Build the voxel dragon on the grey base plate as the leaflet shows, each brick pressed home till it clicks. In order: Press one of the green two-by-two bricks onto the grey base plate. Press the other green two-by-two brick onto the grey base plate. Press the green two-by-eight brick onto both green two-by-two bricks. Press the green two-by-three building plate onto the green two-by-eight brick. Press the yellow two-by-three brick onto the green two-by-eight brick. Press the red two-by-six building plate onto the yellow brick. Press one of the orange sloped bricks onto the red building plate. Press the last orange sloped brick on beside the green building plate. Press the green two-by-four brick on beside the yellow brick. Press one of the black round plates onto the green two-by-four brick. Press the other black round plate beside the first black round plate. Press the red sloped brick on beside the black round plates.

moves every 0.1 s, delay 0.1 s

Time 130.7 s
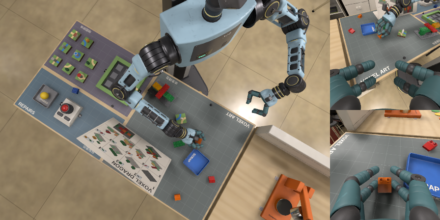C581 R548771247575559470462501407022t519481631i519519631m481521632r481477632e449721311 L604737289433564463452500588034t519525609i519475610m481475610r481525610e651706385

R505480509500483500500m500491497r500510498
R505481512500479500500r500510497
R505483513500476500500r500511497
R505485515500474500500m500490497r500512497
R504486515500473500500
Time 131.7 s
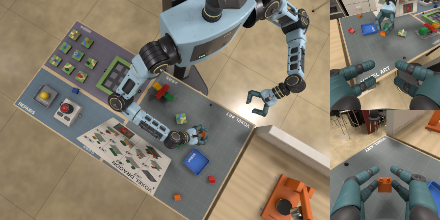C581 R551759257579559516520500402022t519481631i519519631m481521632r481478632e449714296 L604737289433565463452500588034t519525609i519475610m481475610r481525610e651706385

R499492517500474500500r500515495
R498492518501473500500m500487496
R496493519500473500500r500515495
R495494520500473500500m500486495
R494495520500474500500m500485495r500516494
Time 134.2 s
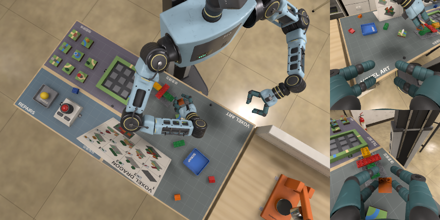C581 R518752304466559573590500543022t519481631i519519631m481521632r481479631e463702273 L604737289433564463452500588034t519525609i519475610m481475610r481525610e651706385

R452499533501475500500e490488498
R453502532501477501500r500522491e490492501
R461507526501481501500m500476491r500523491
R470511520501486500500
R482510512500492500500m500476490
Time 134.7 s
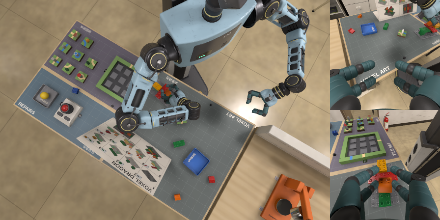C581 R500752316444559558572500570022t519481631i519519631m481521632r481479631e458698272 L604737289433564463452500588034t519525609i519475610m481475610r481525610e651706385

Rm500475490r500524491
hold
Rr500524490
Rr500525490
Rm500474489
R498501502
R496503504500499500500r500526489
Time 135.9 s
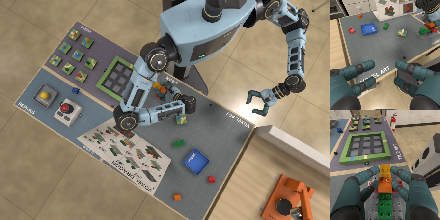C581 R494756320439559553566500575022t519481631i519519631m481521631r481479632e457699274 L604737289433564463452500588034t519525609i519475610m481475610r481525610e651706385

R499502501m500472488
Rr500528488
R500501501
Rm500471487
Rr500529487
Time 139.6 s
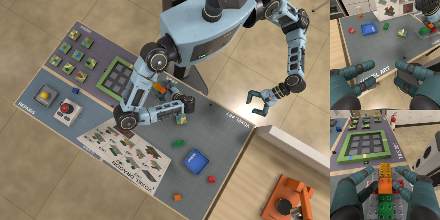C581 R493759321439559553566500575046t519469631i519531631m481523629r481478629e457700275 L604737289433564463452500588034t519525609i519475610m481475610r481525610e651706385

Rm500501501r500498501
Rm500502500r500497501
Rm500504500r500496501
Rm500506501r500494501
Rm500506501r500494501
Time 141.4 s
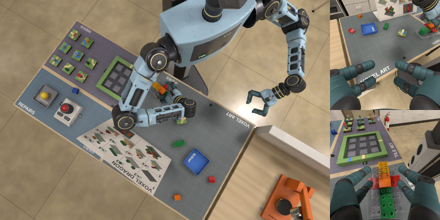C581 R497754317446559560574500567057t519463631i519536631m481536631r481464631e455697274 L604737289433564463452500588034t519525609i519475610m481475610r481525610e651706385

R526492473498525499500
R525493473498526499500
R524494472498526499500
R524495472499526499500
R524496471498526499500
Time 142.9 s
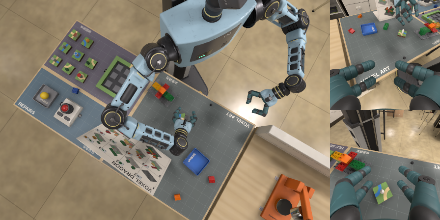C581 R526748282525564573594500467057t519463631i519537631m481536631r481463631e448688275 L604737288433565463452500588034t519525609i519475610m481475610r481525610e651706385

R514497466499526500500
R513497466499526500500
R512498466499526501500
R511498465499527501500
R510498465499527501500
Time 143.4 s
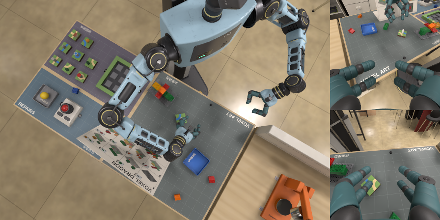C581 R533748268549565558577500436058t519463631i519537631m481536631r481463631e446686276 L604737288433565463452500588034t519525609i519475610m481475610r481525610e651706385

R509498464499526500500
R508498464499526500500
R507499464499526500500
R506499464499527501500
R506499464499527501500
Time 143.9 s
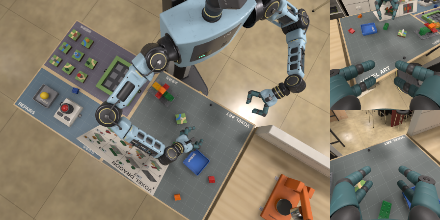C581 R537747253565566537549501413058t519463631i519537631m481536631r481463631e444685277 L604737288433565463452500588034t519525609i519475610m481475610r481525610e651706385

R505499463499526500500
R504499463499526500500
R502500463499526500500
R501500463499527501500
R500501463499526501500
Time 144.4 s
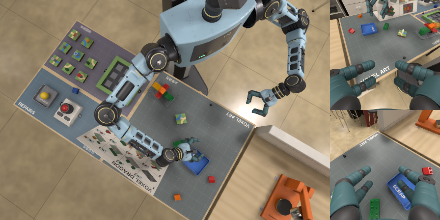C581 R539747237573567511515500401058t519463631i519537631m481536631r481463631e444684277 L604737288433565463452500588034t519525609i519475610m481475610r481525610e651706385

R499501463500526500500
R498502463500526500500
R497502463500527500500e505496494
R496502462499527501500
R494503462499526501500
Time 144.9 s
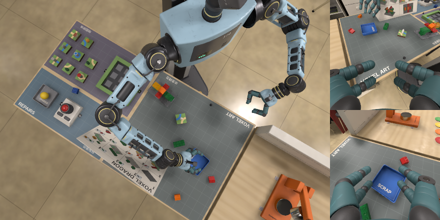C581 R538748221572568485479501402058t519463631i519537631m481536631r481463631e445684276 L604737288433565463452500588034t519525609i519475610m481475610r481525610e651706385

R493503463499526501500
R491505463500526501500
R489505463500527500500
R488506463500527500500
R486507463499527501500
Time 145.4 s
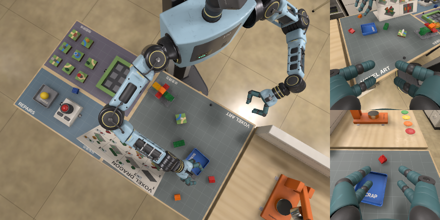C581 R535750205561568461446501416058t519463631i519537631m481536631r481463631e448684273 L604737288433565463452500588034t519525609i519475610m481475610r481525610e651706385

R485508464499526501500
R483509463499526501500
R481510464500527501500
R480511464500527501500
R478512464500527501500
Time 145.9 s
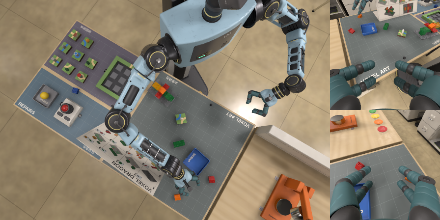C581 R529753190544569442420501440058t519463631i519537631m481536631r481463631e453688271 L604737288433565463452500588034t519525609i519475610m481475610r481525610e651706385

R477514464500527501500
R476516466500527501500
R476518468500525501500
R479520473500521501500
R482520479500517501500
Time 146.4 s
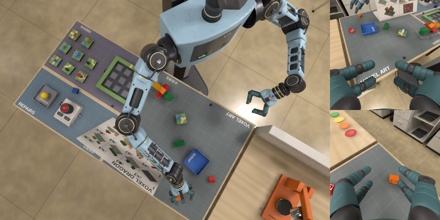C581 R520759175520570431404501472058t519463631i519537631m481536631r481463631e462695269 L604737288433565463452500588034t519525609i519475610m481475610r481525610e651706385

R488515488500511501500
hold
hold
hold
hold
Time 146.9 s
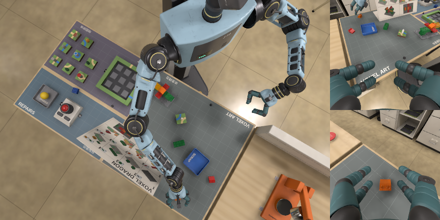C581 R515765169509570429401500487058t519463631i519537631m481536631r481463631e469698268 L604737288433565463452500588034t519525609i519475610m481475610r481525610e651706385

hold
R499505501t500505500i500495500m500495500r500505500e505500499
R499511501499500501500e508502499
R499515501t500505500i500495500m500495500
R500516502t500505500i500495500m500495500r500505500
R501512502t500503500i500495499m500495499r500506499
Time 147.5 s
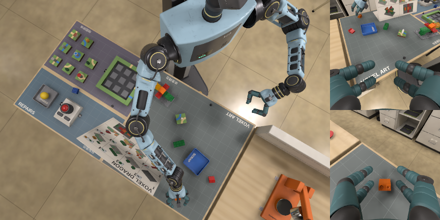C581 R514767169509569429401499487049t519467631i519533631m481533631r481467631e471699268 L604737288433565463452500588034t519525609i519475610m481475610r481525610e651706385

R500509502t500513497i500480495m500480495r500520495
Rt500505500i500493499m500492499r500508499
Rt500499501i500502501m500502501r500498501
R500500501m500507502r500493502
Rm500507501r500493501
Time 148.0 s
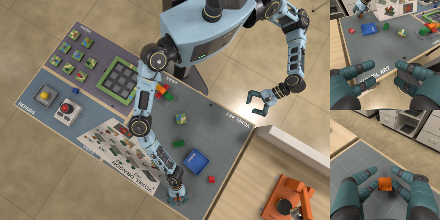C581 R515771169509569428401499487030t519475630i519522630m481523630r481477630e473701268 L604737289433565463452500588034t519525609i519475610m481475610r481525610e651706385

Rt500499500m500503500r500497500
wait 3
R499498501
hold
hold
R500498502
hold
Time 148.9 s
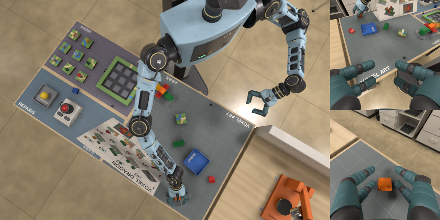C581 R515771169509569428401499487040t519472631i519528631m481529631r481471631e473701268 L604737288433565463452500588034t519525609i519475610m481475610r481525610e651706385

hold
hold
Rt500505500i500495500m500495500r500505500
hold
Rt500505500i500495500r500505500
Rt500505500i500495500m500495500r500505500
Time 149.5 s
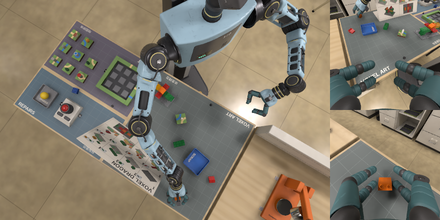C581 R515771169509569428401499487033t519476631i519525631m481525631r481475631e473701268 L604737288433565463452500588034t519525609i519475610m481475610r481525610e651706385

Rt500505500i500495500m500495500r500505500
Rm500495500r500505500
Rt500505498i500492497m500492497r500509497
Rt500510496i500483493m500482493r500518493
Rt500499500i500500501m500497500r500503500
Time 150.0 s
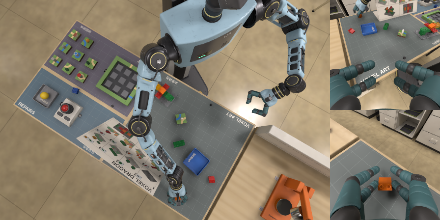C581 R515771169509569428401499487019t519482630i519517630m481522631r481478631e473701268 L604737288433565463452500588034t519525609i519475610m481475610r481525610e651706385

Ri500504502m500497500r500503500
Rm500496500
Rt500498501m500495500r500505500
Rm500494499
Rm500494499r500506499
R500498501i500501500m500493499r500507499 L500498501
R501491503m500492499r500507498 L501491500
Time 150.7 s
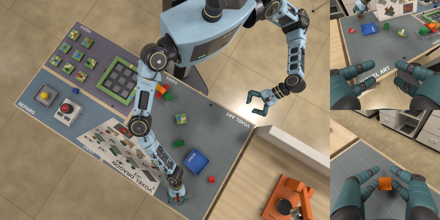C581 R515771169509569428401499487021t519481631i519518631m481522632r481478632e473700268 L604737289433565463452500588034t519525609i519475610m481475610r481525610e651706385

R503481507500498500500m500492498r500508498 L503484499500498500500
R508470515500494500500m500491498 L509487496500496500500
R514462524500490499500m500491497r500509497 L514494494500494500500
R521458535500486500500 L513500494
R527459544500482500500m500490497r500510497e465478506
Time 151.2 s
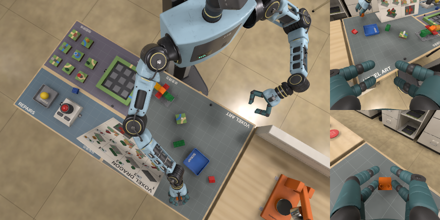C581 R517763173512569429402499483022t519481631i519519631m481522632r481478632e466698268 L606734287434565461449500586034t519525609i519475610m481475610r481525610e652705385

R531462550500480500500m500490497r500510497 L503501499499498500500
R532467554501478500500m500489496r500511496
R533473557501477500500
R534478559501476500500 L500499501500500500500
R535483561501476500500m500488496r500512496
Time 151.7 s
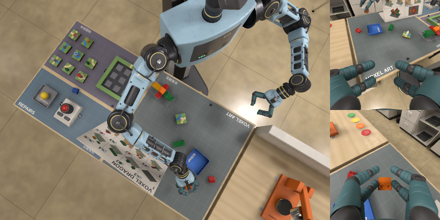C581 R529749191530569434409499458022t519481631i519519631m481521632r481478632e453690272 L608734286435564459446500584034t519525609i519475610m481475610r481525610e652705385

R535486562501475500500
R535490562501475500500m500487496r500513496e491492504
R534492562501475500500e494493502 L499500501
R535494563501475499500r500514496e498495500
R534495563501475499500m500486495
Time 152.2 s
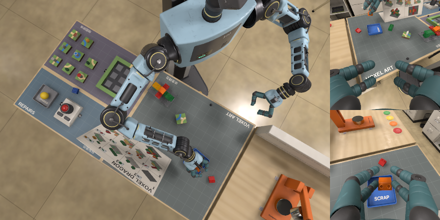C581 R543743215549570448428499431022t519481631i519519631m481521631r481478631e448686274 L609734286435564459447500585034t519525609i519475610m481475610r481525610e652705385

R535494563501475499500r500515495
R535494562500475500500m500485495
R534493560500476500500
R531493556500478500500m500485495r500516495
R526493548501481499500m500484495
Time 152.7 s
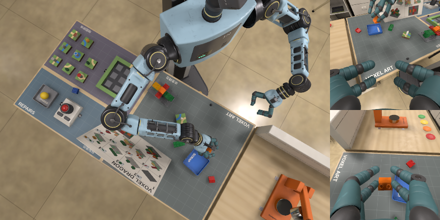C581 R558741240563570467454499411022t519481631i519519631m481521631r481479631e449687273 L608734286435564459447500585034t519525609i519475610m481475610r481525610e652705385

R520494538501485499500r500517495
R513495524r500517494
R506497513500495500500m500483495
R502499505r500518494
Rm500482494
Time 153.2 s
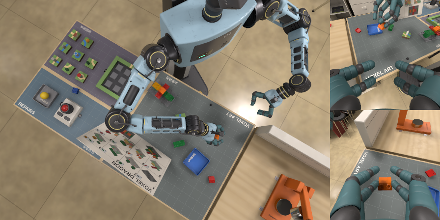C581 R566739254569570480472500404022t519481631i519519631m481521631r481479631e452688272 L608734286435564459447500585034t519525609i519475610m481475610r481525610e652705385

hold
Rr500519494
Rm500481493r500519493
hold
Rm500480493r500520493
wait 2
Rm500479492r500521492 B500499497
B498496489
R499500500 B495492476
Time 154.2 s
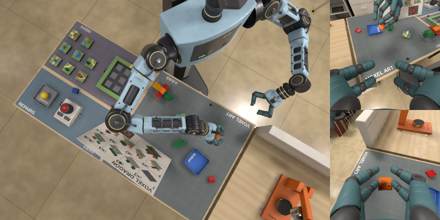C581 R565739254569570480472500404022t519481631i519519631m481521632r481479631e452688272 L608734286435564459447500585034t519525609i519475610m481475610r481525610e652705384

Rm500478492r500522492 B493488463
B491484450
B489481440
Rm500477491r500523491 B486478432
B485476426
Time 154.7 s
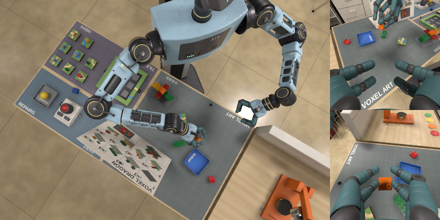C581 R538739251565570469457500410022t519481631i519519631m481521632r481479631e432688285 L585734275429564471461500592034t519525609i519475610m481475610r481525610e646705368

B484474421
Rm500476491r500524491 B484474419
Rm500476490 B484474419
B484475421
Rm500475490r500524490 B485477426
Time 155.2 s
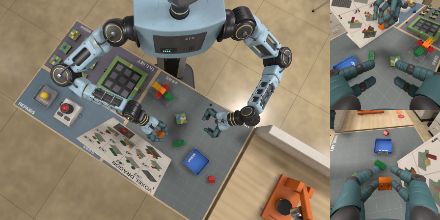C581 R489739257554570452433500425022t519481631i519519631m481521632r481479631e398688318 L542734267424564491489500599034t519525609i519475610m481475610r481525610e626705340

Rr500525490 B487479433
B489481442
Rm500474489 B491484452
B493489464
Rr500526489 B496493477
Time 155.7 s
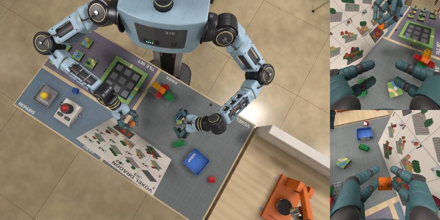C581 R455739270542569442419500441022t519481631i519519631m481521632r481479632e378688352 L508734269424564508510500600034t519525609i519475610m481475610r481525610e605705321

Rm500473489
hold
Rm500473488r500527489
hold
Rm500472488
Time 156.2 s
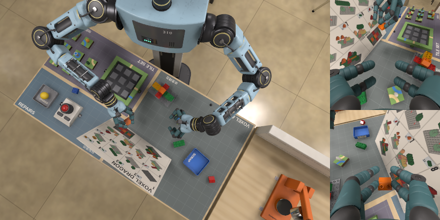C581 R452739272540570441418500443022t519481631i519519631m481521632r481479632e376688358 L505734270424564510513500599034t519525609i519475610m481475610r481525610e601705318

Rr500527488
Rr500528488
Rm500472487
Rm500471487
hold
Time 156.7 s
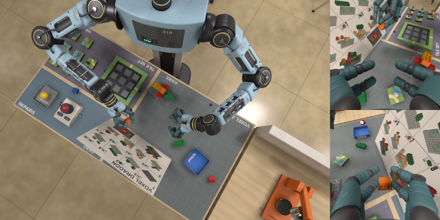C581 R452739272540570441418500443022t519481631i519519631m481521631r481479632e375688358 L505734270424564510513500599034t519525609i519475610m481475610r481525610e601705318

Rr500529487
hold
Rm500470486
Rr500530487
R502497503r500530486
R506491505500499500500
R515491512500498500500m500469485
R527496520500496500500
R540504529500495500500r500531486
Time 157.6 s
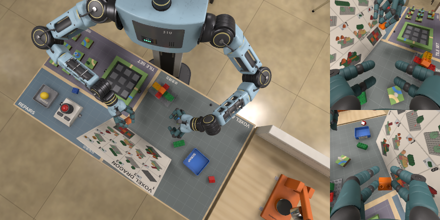C581 R453737273541570441418500443022t519481631i519519631m481521631r481479631e375688358 L505734270424564510513500599034t519525609i519475610m481475610r481525610e601705318

R549509535500493500500r500531485
R554511539500492500500m500468485
R556510541500492500500
R557509542500492499500m500468484r500532485e522529484
R558508542500492499500e526531483
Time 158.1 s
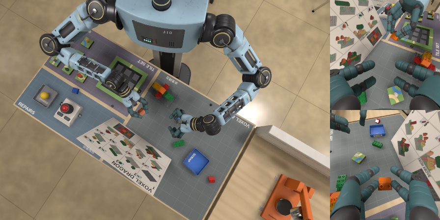C581 R472740286546570445423499436022t519481631i519519631m481521631r481479631e380696354 L505734270424564510513500599034t519525609i519475610m481475610r481525610e601705318

R558510542500492499500r500532484e530532483
R557513542500492500500m500467484e534535485
R553518540500492500500r500533484e535534490
R548524536500493500500m500467483e534532495
R538527529500494499500e528526500
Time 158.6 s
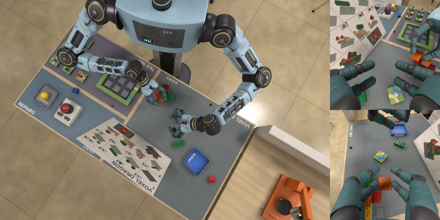C581 R495745302552570450431500428022t519481631i519519631m481521631r481479631e392710348 L505734270424564510513500599034t519525609i519475610m481475610r481525610e601705318

R526527520r500533483
R514522512m500466483r500534483
R506514507500499500500
hold
Rm500466482
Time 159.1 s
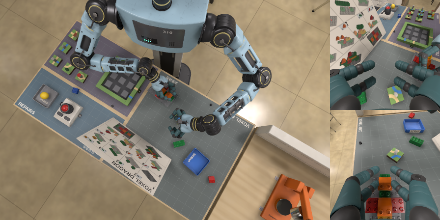C581 R505755310554569453434500424022t519481631i519519631m481521631r481479631e400718349 L505734270424564510513500599034t519525609i519475610m481475610r481525610e601705318

Rr500535482
Rm500465482
hold
hold
Rm500465481r500535481
R498499500r500536481
Rm500464481
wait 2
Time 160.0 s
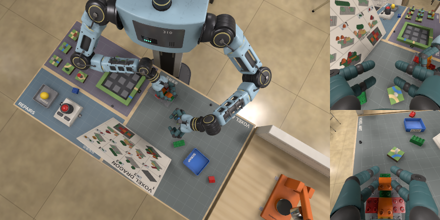C581 R505755310554570453435500424022t519481631i519519631m481521631r481479631e400718349 L505734270424564510513500599034t519525609i519475610m481475610r481525610e601705318

Rr500536480
Rm500464480r500537480
R500501502m500463480
R500503502
R500506502
R500507501r500537479
R500506501m500463479
Rm500462479r500538479
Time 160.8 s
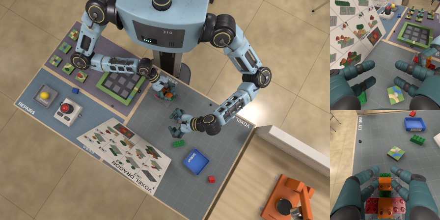C581 R505757310554569453435500424022t519481631i519519631m481520631r481479631e400718350 L505734270424564510513500599034t519525609i519475610m481475610r481525610e601705318

hold
hold
R499504501
R500507501
R500511501
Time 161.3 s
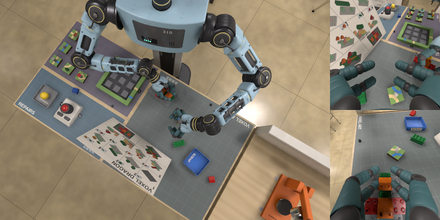C581 R505758310554569453435500424022t519481631i519519631m481520631r481480631e400718350 L505734270424564510513500599034t519525609i519475610m481475610r481525610e601705318

R500512501
R499511501
R499512501
hold
hold
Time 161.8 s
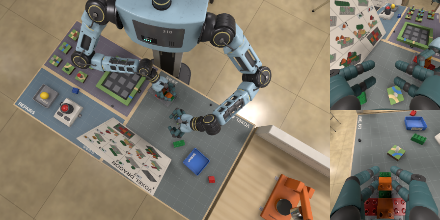C581 R505759310555569452435499424022t519481631i519519631m481521631r481480631e400719351 L505734270424564510513500599034t519525609i519475610m481475610r481525610e601705318

R499506501m500462479
R499502501
R499501501
hold
hold
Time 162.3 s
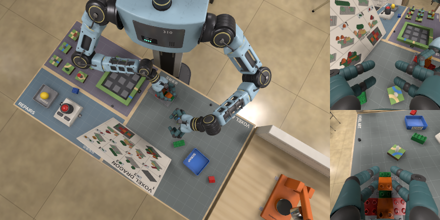C581 R505759310554569453435500424022t519481631i519519631m481521631r481480631e400719351 L505734270424564510513500599034t519525609i519475610m481475610r481525610e601705318

hold
R500501500t500488500i500512500m500473485r500527485e500498496
R501500500m500475486r500525486
Rm500476487r500523487
R500499500m500478488r500521488
Rm500479490r500520490
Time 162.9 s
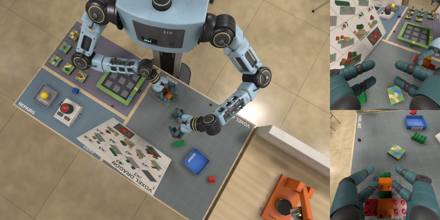C581 R506759310554570453435500424044t519470631i519530631m481521630r481479630e401719350 L505734270424564510513500599034t519525609i519475610m481475610r481525610e601705318

Rm500481491r500518491
Rm500483492r500517493
Rm500485493r500515494
Rm500487495r500514495
Rm500488496r500512496
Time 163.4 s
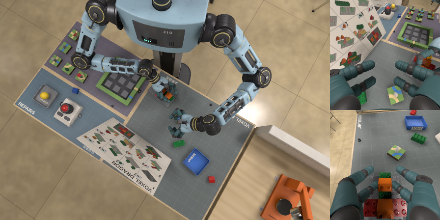C581 R506759310554569453435500424046t519469631i519531631m481521628r481479629e401718350 L505734270424564510513500599034t519525609i519475610m481475610r481525610e601705318

Rm500490497r500510497
Rm500491498r500508498
Rm500493499r500506499
Rm500495499r500505499
Rm500496500r500503500
Rm500498500r500502500
Rm500499500r500500501
Rm500501500r500499501
Rm500503501r500498501
Rm500504501r500497501
